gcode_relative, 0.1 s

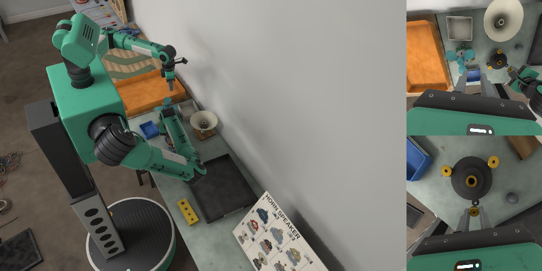R 393 96 907, 1 1 -100, 87 -49 1, 22. L 490 292 1121, 0 1 -100, -26 -96 -1, 31. Base. Camera 32 -954 2183, 31 59 -75, 88 -47 0

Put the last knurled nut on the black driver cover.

T1 G91 G1 X2.8 Y-0.4 Z-8.9 A0.0 B0.0 C0.0 S0.0
